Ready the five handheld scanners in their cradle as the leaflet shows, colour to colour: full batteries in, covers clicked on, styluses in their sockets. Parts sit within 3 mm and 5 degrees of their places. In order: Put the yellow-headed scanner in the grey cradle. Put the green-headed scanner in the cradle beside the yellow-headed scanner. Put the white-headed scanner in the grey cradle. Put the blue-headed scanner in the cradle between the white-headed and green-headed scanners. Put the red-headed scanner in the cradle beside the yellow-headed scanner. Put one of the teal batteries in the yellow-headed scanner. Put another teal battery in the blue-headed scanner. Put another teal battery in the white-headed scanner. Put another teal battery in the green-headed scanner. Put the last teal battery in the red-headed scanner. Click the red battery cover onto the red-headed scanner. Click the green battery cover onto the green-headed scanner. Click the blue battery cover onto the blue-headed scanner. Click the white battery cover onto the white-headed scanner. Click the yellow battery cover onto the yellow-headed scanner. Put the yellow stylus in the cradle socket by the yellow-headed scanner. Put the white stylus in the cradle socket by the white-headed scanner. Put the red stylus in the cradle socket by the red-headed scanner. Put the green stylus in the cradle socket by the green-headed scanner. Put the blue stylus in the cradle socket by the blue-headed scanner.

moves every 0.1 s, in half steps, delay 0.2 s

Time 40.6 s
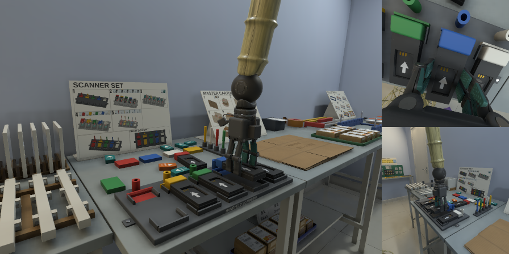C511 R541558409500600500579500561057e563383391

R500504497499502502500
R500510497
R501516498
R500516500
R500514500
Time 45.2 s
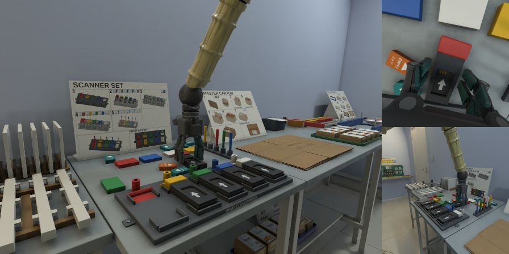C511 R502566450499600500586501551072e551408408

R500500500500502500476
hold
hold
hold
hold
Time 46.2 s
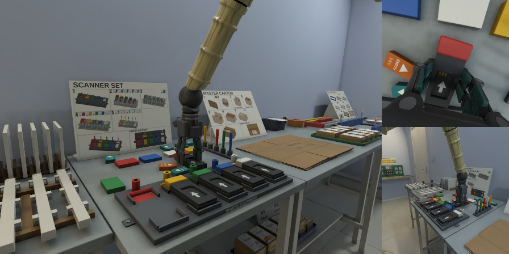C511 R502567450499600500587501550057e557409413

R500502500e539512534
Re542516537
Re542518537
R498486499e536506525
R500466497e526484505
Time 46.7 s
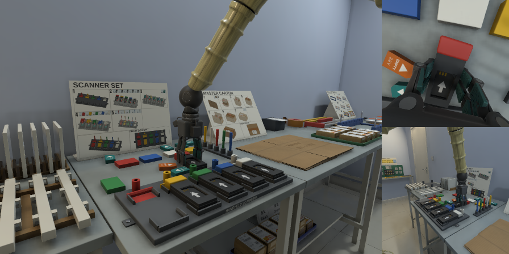C511 R502567451499600500587501550057e568413422

R496444479500498500500e518462483
R490430457e513448470
R485442434501498498500e498448459
R479464414501496498500e479458454
R477484403498496499500e466466452
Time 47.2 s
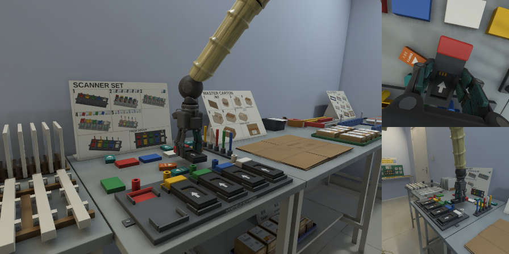C511 R500555444499600500586501551057e572403417

R477492403498496499500e461472451
R479498402500496500500
R477498400499496502500
R477498400497496500500
R477500400498496499500
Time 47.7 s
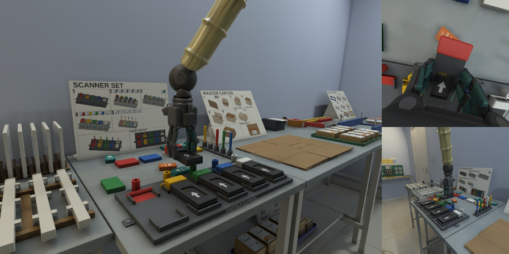C511 R495552421499600501584500554057e563396406

R477498400500496500500e459486444
R477498400500496500500
R479498402499496502500
R479500402499496502500
R478504406498496499500e465500454
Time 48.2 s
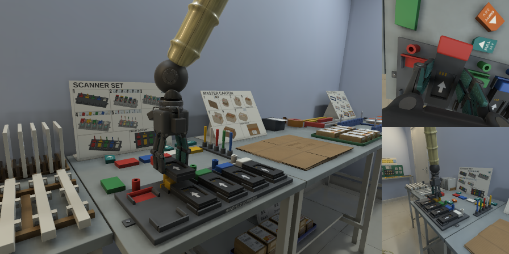C511 R488552390500600501582500557057e548390386

R479512412498496499500e464508461
R485522436e465512466
R494528465499498502500e470516480
R498520486e484514495
R498508496e493506500
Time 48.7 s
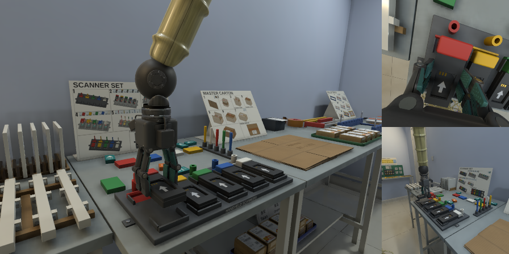C511 R483556368500600500580500560057e537392374

Re499502502
R500498500
R502498501
hold
hold
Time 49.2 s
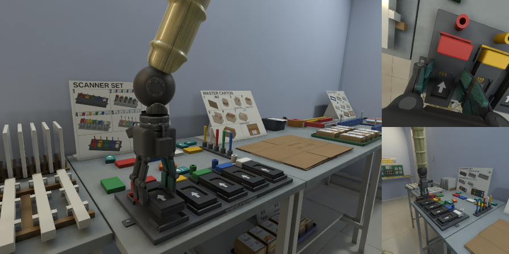C511 R482558367499600500580501560057e537393374

hold
R499504502
R498510503501500498500
R496514502
R498516499
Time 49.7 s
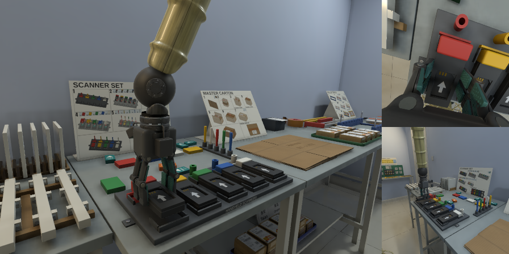C511 R482559368500600500580500560057e536394374

R501514498
R502512501
R500510500
R500510500
hold
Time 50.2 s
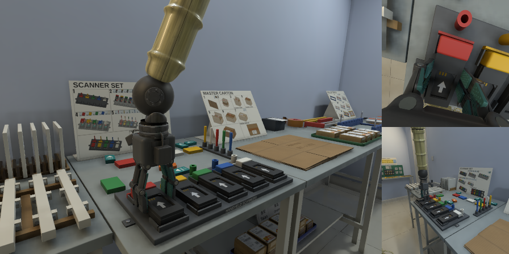C511 R482563368500600500580500560057e533397374

hold
hold
hold
hold
R501502498500500500511
hold
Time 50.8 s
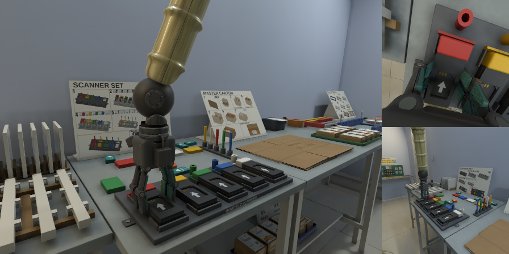C511 R482564368500600500580500560057e532397374

R500502500
hold
R500496500
R500478500
R499458502
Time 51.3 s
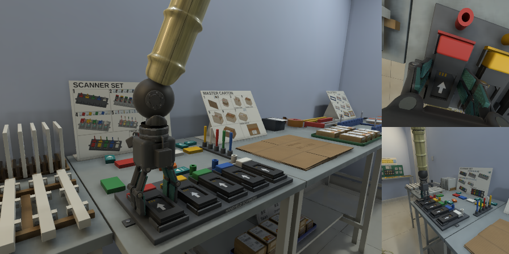C511 R482564368500600500580500560069e532397374

R488452519
R473460540500502500481e531492536
R457476565500506500500e522512551
R446490582500508500500e511528558
R441496589500508500500e504538558
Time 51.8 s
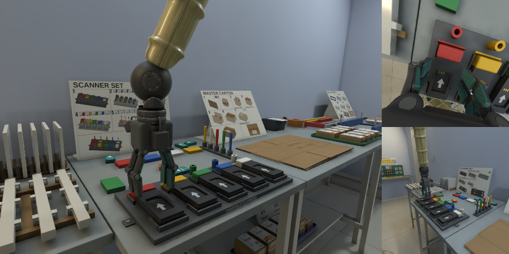C511 R478554374499600500581500559062e540394380

R440498590500508500500e499542552
R440500590500508500500e497544545
R440500590502506501500e493546542
R441502589502506501500e491548538
R441500589502508501500e489550534
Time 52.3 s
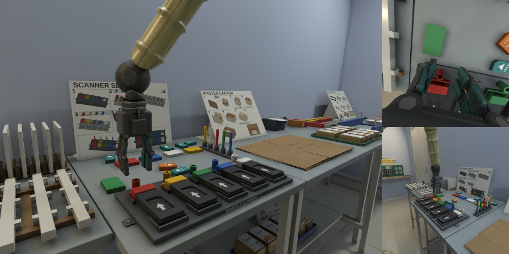C511 R463553396500600499585500553050e540403393

R440502587502508501500e486554532
R439500589502508501500e483558530
R440500590502508501500e481562526
R440500590502508501500e479566522
R439502589502506501500e476574519
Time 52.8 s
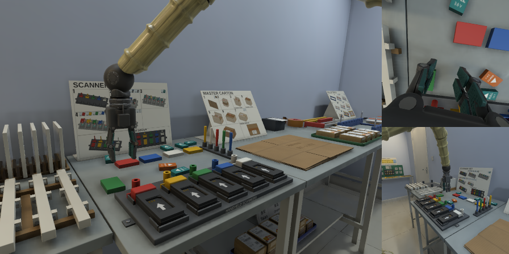C511 R445553424500600500589500546050e536422405

R440502587502506501500
R442510584502508501500
R447516575503506502500
R463526550503504502500
R479530524
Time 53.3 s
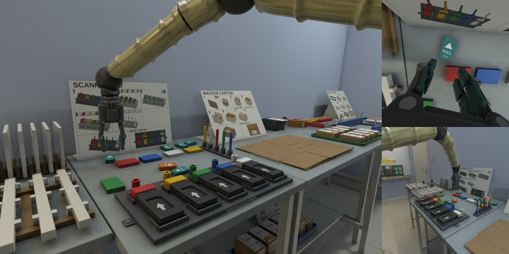C511 R431553446501600499591500541050e530441408

R491520508
R497506500
hold
hold
hold
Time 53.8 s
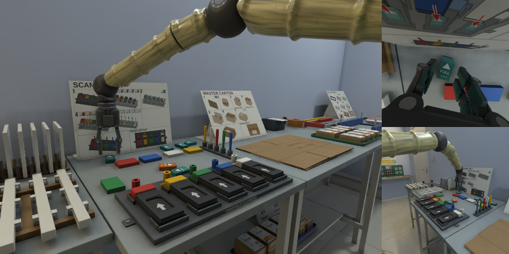C511 R426559454500600500592500539050e526453408

R499516502
R500530503499500502500
R502534501
R499524502
R500512500
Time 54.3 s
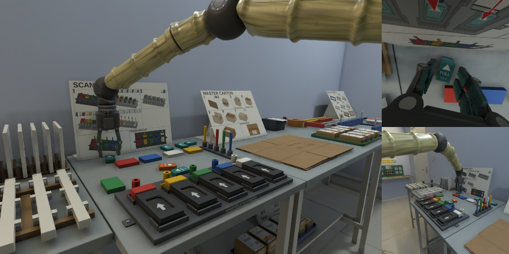C511 R426562454499600500592501539050e526455408

R501504498
hold
R500500500500500500477
hold
hold
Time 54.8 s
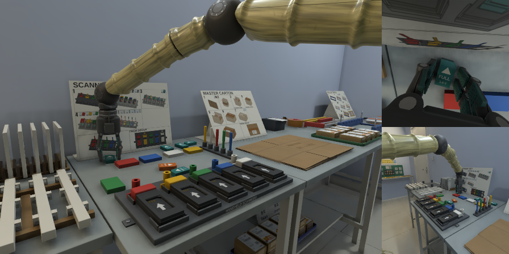C511 R426566454499600500592501539050e525457409

hold
R501496498
R502480497
R508460493
R525448476500498500500e527430508
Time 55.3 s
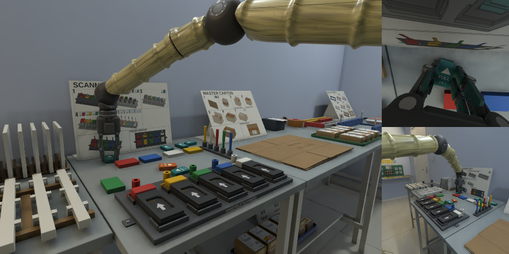C511 R426566454499600500592501539035e526456409

R545448456500496500500e538404509
R561464441498494499500e542400504
R570480433498494499500e541408498
R574490431500494497500e539418494
R574494428500492497500
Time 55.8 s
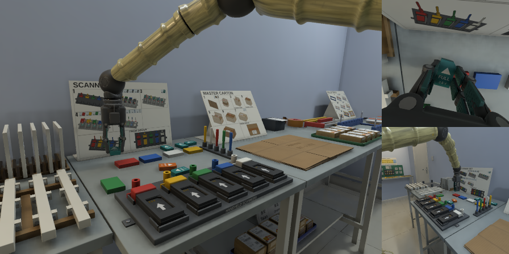C511 R435555446498600500591501541035e533437410

R574494428498492499500
R574494431498494499500
R574494431498494499500e531442486
R573496429498494499500e529446484
R574496428498494499500e524448478
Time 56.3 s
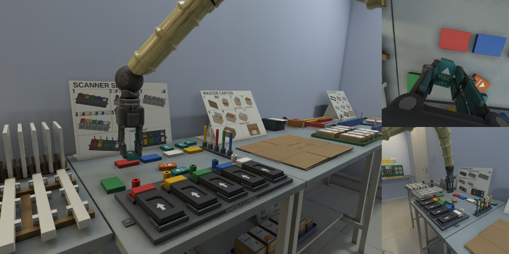C511 R457553424498600501588501548035e544412405

R574496428500492497500e520448473
R574494428500492497500
R573494429498494499500
R573496429498494499500
R574496431498494499500e515460466
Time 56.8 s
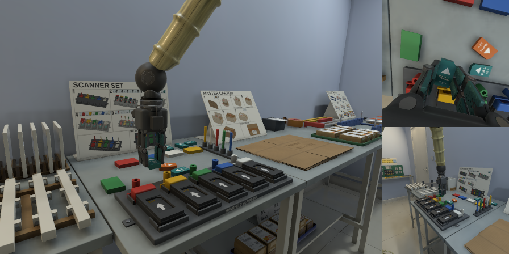C511 R475552406499600501585501553035e549400398

R573496429500494497500e513462462
R571496431500494497500
R566498435498494499500
R557502443498494499500
R538512463
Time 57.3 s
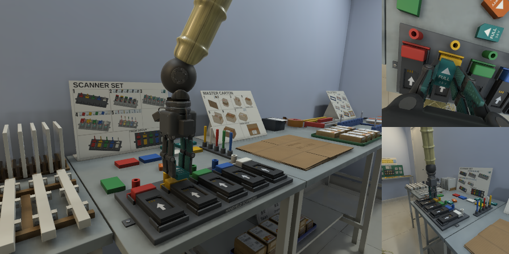C511 R498551385499600501581500558035e552386384

R519516482
R505512494
hold
R500500500
hold
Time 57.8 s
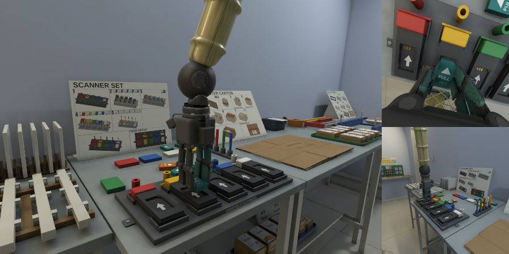C511 R505554378500600500580500560035e550385380

hold
hold
R500504497500498500500
R500510497
R501514498
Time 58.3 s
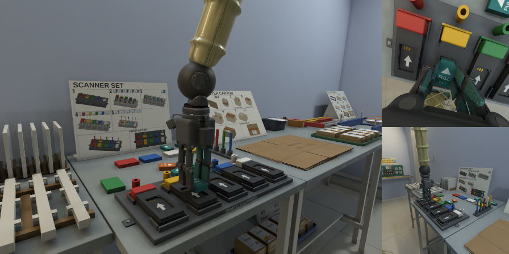C511 R505554378500600500580500560035e550385380

R500514500
R500510500
R500508500
R500508500
R500508500
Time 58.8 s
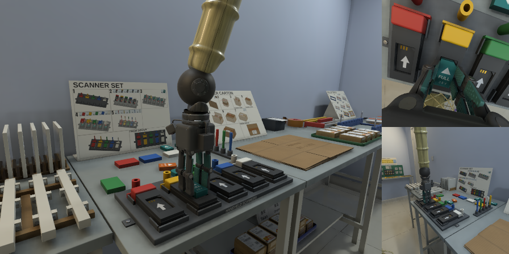C511 R505558377500600500579500561035e547387379

hold
hold
R500500500500500500500
hold
R501502498500500500513
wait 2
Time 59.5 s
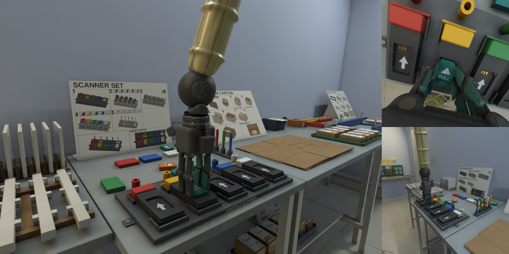C511 R505559377499600500579501561035e545388379

hold
R498490503
R497474508
R493468530
R486476562e546502559
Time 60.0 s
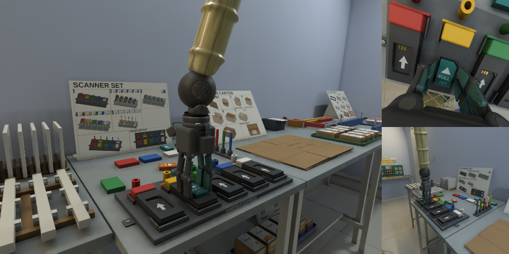C511 R505558378500600500579500561048e548387380

R478488586e547516577
R474496598
R473498602
R475498601
R475500604
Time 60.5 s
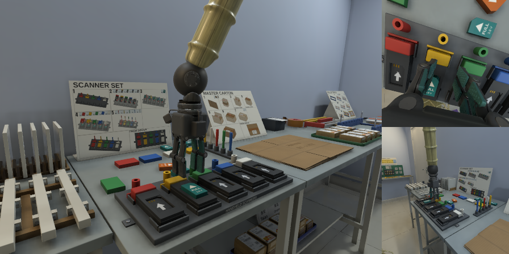C511 R500553396499600500579501561048e557390394

R475502604e527540560
R475502604
R475500604
R473500602
R472500601502502501500e512546544
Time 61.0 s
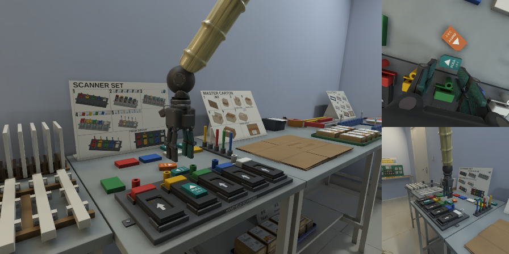C511 R493553428500600499579501561048e567403415

R473500602e512548541
R475500604e507550538
R472500601e500552533
R472500601e496554529
R472502601e492558527
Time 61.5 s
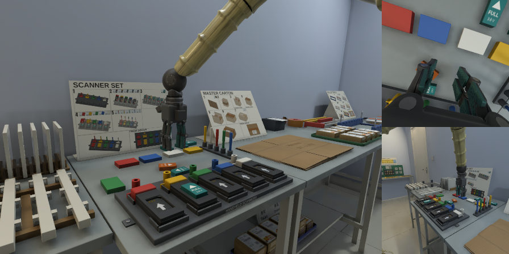C511 R486553454500600499580501560048e570414424

R473500602e488562526
R473504600e483564522
R474512595e476572519
R478522573e475566514
R488530543e481550508
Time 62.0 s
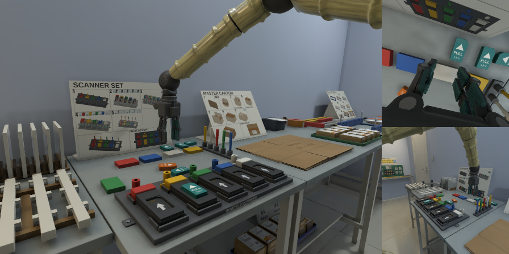C511 R479553483500600499580501560048e567431432

R494526518e489528504
hold
hold
R500500497
hold
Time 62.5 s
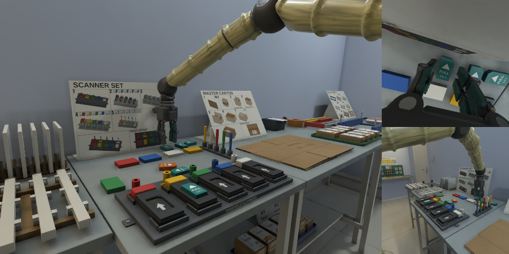C511 R476559494499600500580501560048e563443435

hold
R497498498
R498498499
hold
R502508501
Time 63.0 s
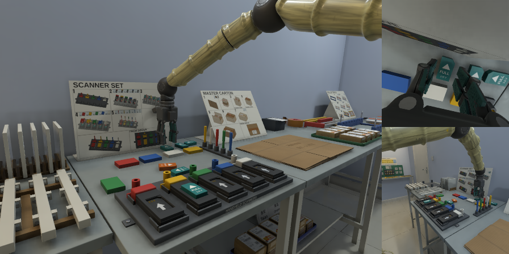C511 R476559494499600500580501560048e563443434

R500520500
R499528502
R499528502
R500520500
hold
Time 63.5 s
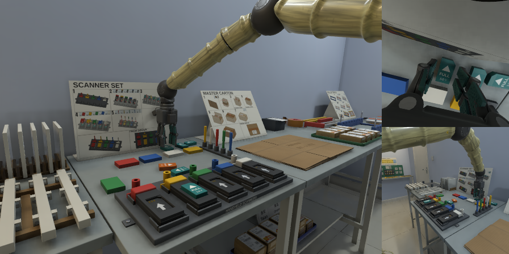C511 R476564495499600500580501560048e562447435

R500500497501500498500
R500498497501500498479
hold
hold
hold
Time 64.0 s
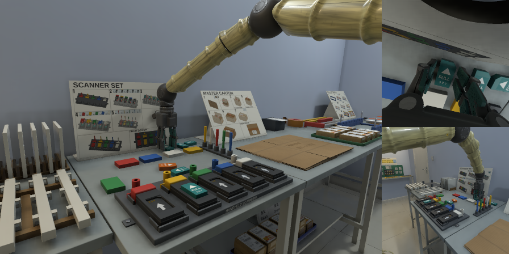C511 R476566494500600500580500560048e561447435

R500496500
R501480498
R506460492
R522448471
R538448449e545424496
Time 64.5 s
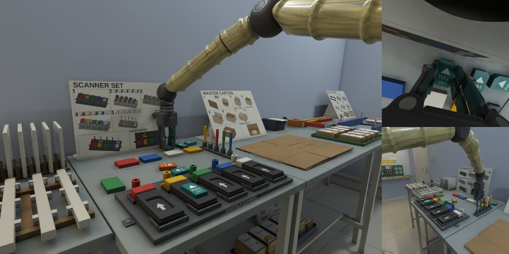C511 R476563494500600500580500560035e563444434

R551464431
R559482421
R561492418
R563494419e542438487
R564494418
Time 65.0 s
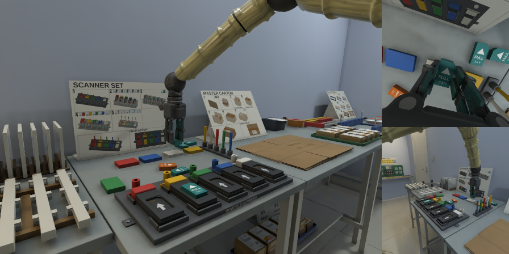C511 R487554480499600501580500560035e573426432

R564494418
R561496418
R559496417e528452479
R561494418e527454478
R561494421e519454472
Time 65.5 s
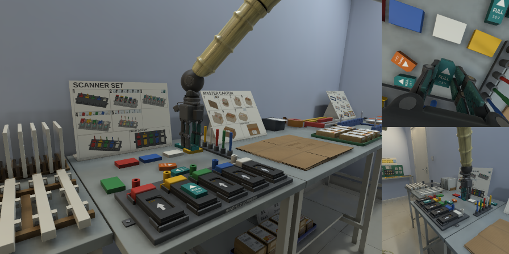C511 R506553455499600501580500560035e583406425

R560496420e514454468
R561496418498500499500e509454464
R561494418
R561494418
R561496418498500499500
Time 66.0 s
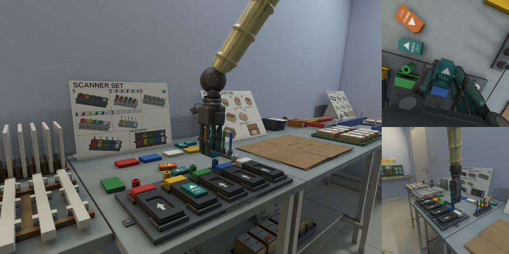C511 R521552435499600501580500560035e586395417

R560498420
R557500427e488468459
R548502436e484476465
R531510458e478490476
R516516479
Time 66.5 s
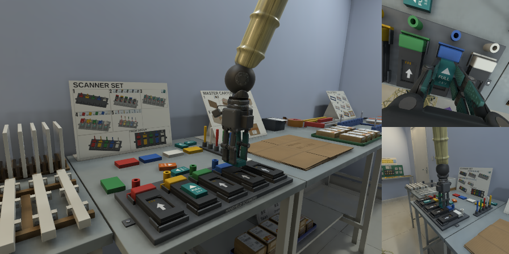C511 R539552411499600500580501560035e582382402

R505512494
R501504498
R501500498
hold
hold
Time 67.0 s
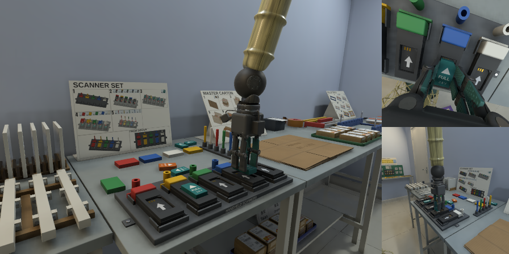C511 R543554407500600500580501560035e578382400

R500506500
R500510500
R498512499
R498510499
R500510500
